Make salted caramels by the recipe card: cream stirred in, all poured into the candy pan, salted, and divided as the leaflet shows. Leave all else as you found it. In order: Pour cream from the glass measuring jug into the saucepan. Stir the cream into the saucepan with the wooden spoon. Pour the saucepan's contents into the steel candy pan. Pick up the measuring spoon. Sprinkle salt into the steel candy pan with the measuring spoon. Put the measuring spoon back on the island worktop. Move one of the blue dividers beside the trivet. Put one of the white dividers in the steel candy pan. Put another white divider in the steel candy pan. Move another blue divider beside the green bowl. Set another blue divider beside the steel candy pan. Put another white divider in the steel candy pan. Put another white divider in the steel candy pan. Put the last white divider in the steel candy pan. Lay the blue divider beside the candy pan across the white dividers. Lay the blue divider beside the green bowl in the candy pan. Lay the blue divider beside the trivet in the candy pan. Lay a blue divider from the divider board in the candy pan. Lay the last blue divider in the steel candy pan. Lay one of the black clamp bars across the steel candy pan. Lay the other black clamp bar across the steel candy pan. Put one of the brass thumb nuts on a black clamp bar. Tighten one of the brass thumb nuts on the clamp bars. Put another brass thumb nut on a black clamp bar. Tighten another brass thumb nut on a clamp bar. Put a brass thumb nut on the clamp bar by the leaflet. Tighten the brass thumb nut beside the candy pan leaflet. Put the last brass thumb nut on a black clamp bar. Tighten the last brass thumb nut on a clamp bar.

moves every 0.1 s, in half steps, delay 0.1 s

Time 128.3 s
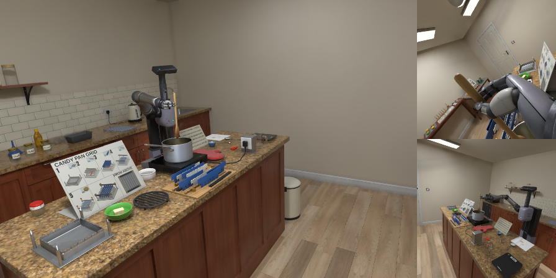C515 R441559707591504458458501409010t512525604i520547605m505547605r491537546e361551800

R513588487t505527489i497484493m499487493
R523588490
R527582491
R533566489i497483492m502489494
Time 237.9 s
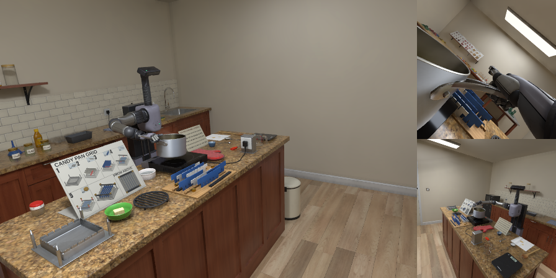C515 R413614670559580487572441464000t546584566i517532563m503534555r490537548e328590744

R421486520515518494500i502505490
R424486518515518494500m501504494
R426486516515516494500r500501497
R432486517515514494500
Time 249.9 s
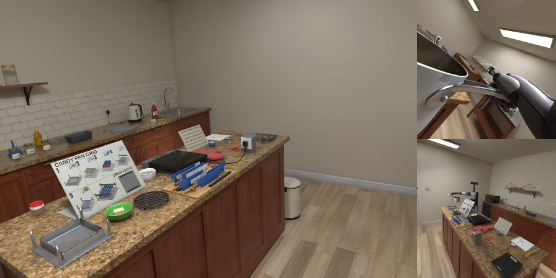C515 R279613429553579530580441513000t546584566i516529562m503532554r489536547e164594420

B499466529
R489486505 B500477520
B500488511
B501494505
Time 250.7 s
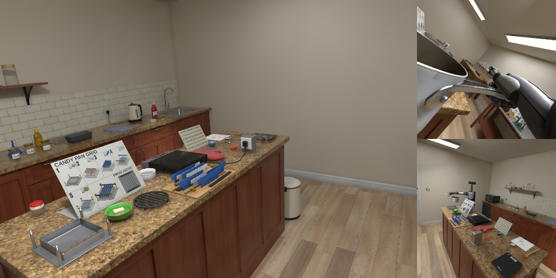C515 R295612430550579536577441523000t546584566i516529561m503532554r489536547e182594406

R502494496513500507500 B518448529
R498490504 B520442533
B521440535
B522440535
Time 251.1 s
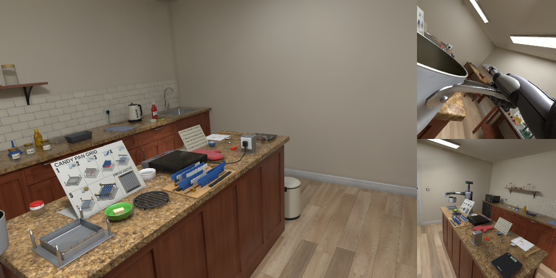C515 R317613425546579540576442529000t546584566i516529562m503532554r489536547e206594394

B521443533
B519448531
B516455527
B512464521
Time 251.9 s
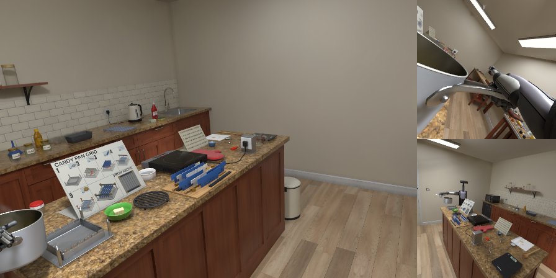C515 R354613425539579546571442540000t546584566i516529562m503532554r489536547e248594377

hold
hold
R496492496
hold
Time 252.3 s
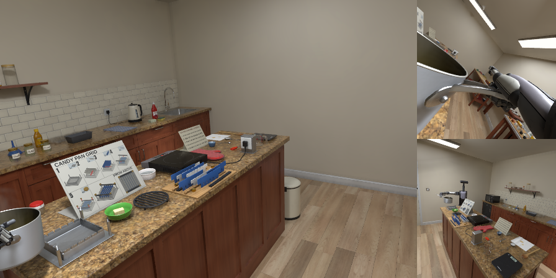C515 R352612426539579547570441540000t546584566i516529561m503532554r489536547e248594377

hold
R490486503511500511500
hold
R492488499
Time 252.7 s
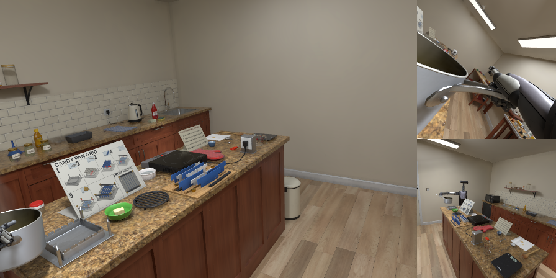C515 R353613426539579547571442540000t546584566i516529562m503532554r489536547e248594377

hold
hold
R503474508513502509500
R516462516513504509500
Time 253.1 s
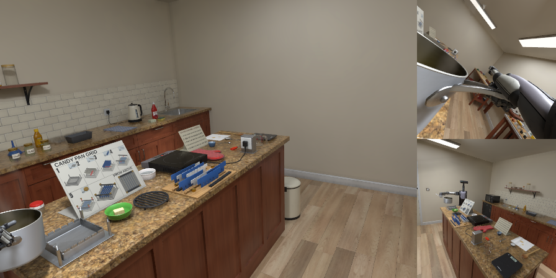C515 R353613426539580546571442540000t546584566i516529562m503532554r489536547e248594377

R535464530515508508500
R548478537515512508500
R556490544515514508500
R558492544515516508500
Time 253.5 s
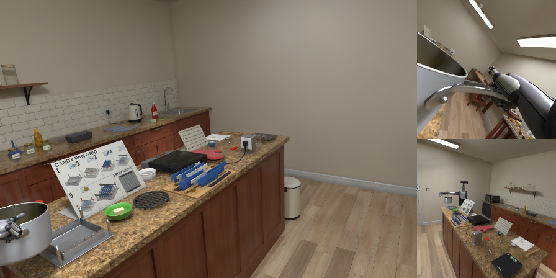C515 R359609430541579546572441537000t546584566i516529561m503532554r489536547e253592381

R556488544515516506500
R552482544514514503500
R540470540504510500500
R524456535494508497500
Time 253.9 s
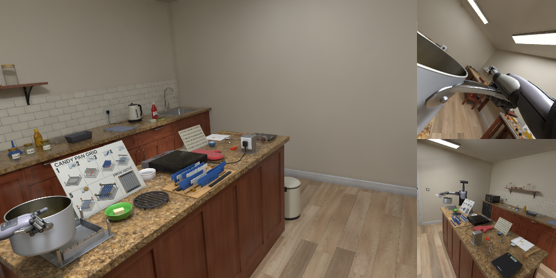C515 R371610438546577544574439530000t546584566i516529562m503532554r489536547e263590389

R507444525486504497500
R492440517484502496500
R485440512484500496500
R482440514484500496500
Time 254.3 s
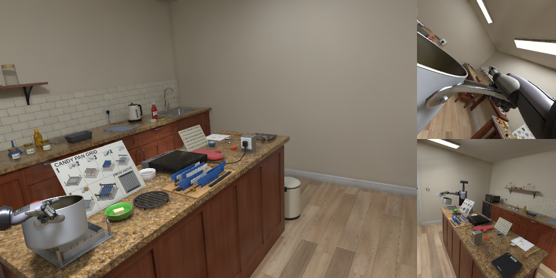C515 R376604443552579531570439537000t546584566i516529562m503532554r489536547e267586394

R484442514482498496500
R484442516482500498500
R484444514482500498500
R482444516484500496500
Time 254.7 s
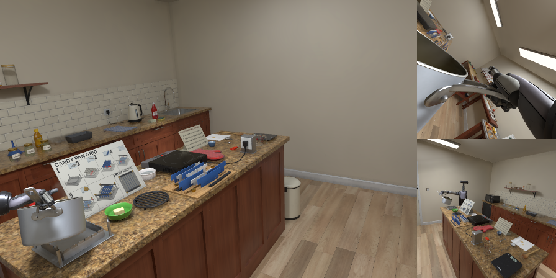C515 R376597445558580517566442548000t546584566i517529561m503532554r489536547e267582395

R482446518484498496500
R482450520484498496500
R481454524484496496500
R481458524484496496500
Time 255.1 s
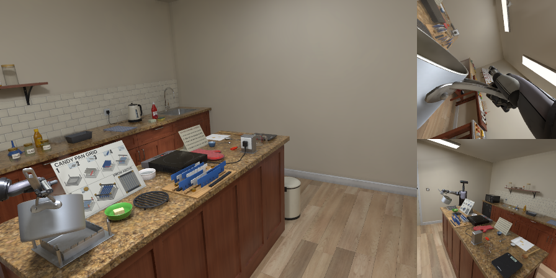C515 R375589447563578504561447558000t546584566i517529560m503533554r489536547e268579397

R482460522486498499500
R482464520490498499500
R484470516494498501500
R485476512498498502500m501504495
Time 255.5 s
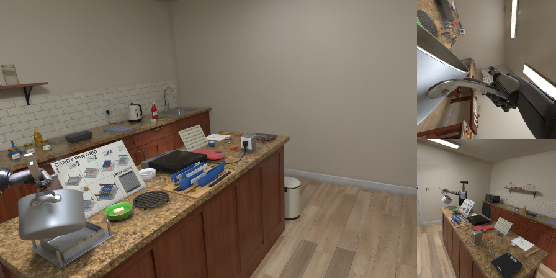C515 R374584451567574495557453567000t546584566i518530559m503533553r489536547e268576399

R487482507502500504500
hold
hold
hold
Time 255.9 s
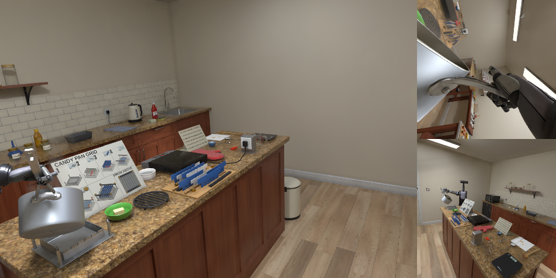C515 R373583452569572491556455570000t546584566i518531559m504533553r489536547e268575400

Rm500504495
hold
R486486502
hold
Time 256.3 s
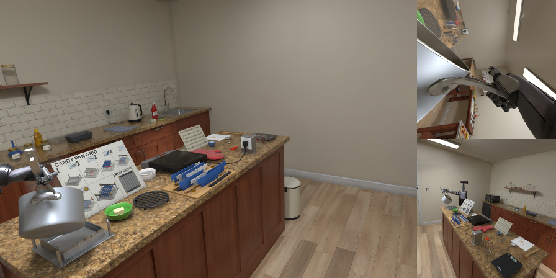C515 R374583452569572491556455569000t546584566i518531559m504533553r489536547e268575400

R486486501
hold
hold
hold
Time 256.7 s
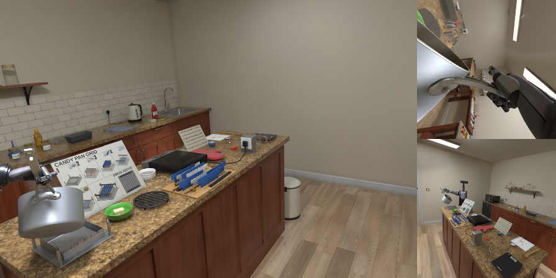C515 R373582452569572491556455569000t546584566i518531559m504533553r489536547e268575399

R487482507502498504500
R484474514498498502500
R484470518494498501500
R484470518494498501500e503496510
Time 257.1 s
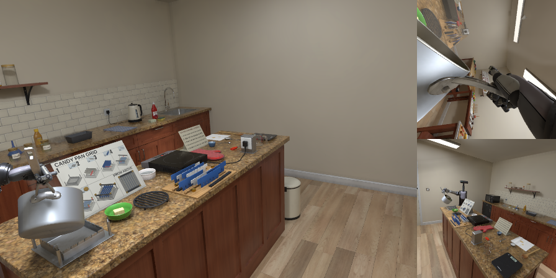C515 R373582453570571490555456571000t546584566i518531559m504533552r489536547e268575400

R484470518494496501500
R484470518494496501500
R484470518494496499500
R484470518494496499500
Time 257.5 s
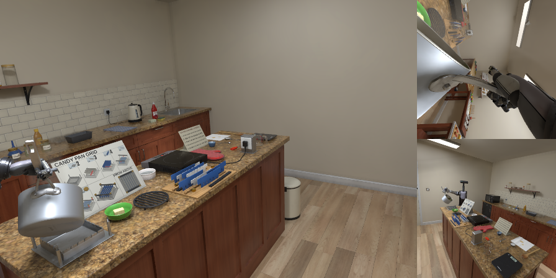C515 R372578456572568486552461576000t546584566i518531558m504533552r490536546e269574402

R484472518492496499500
R484470518492496501500r500501498
R484472518492498501500
R484474518492498501500
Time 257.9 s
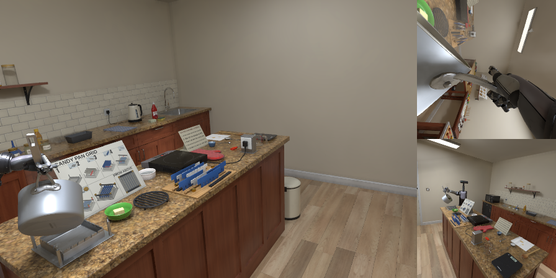C515 R372575459575564482549466580000t546584566i518532557m504534552r490536546e270572404

R482476520492498501500r500502498
R482478520492496501500m500503496
R484480520492496501500
R484482520490496501500
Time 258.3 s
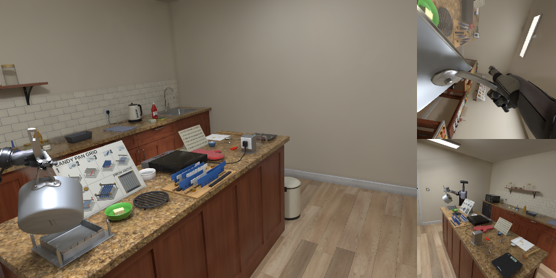C515 R371572462577560478546471584000t546584566i519532556m504534551r490536546e270570406

R484482520490498499500
R484482520490498499500m500502496
R484482520492498501500t501499500
R484482522490496501500t504498501r500501498
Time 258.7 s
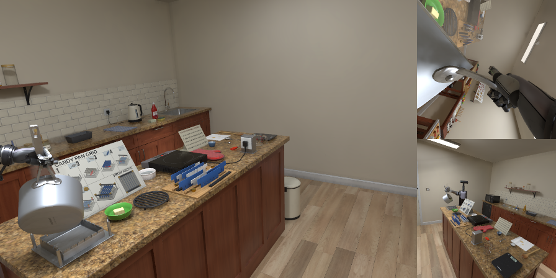C515 R370571465580555474544477587000t546584565i519533556m504534550r490536546e271568408

R484484522490496501500t506497501
R482486522490498501500t508496502
R482488522490498501500
R484488522488498501500m500502496
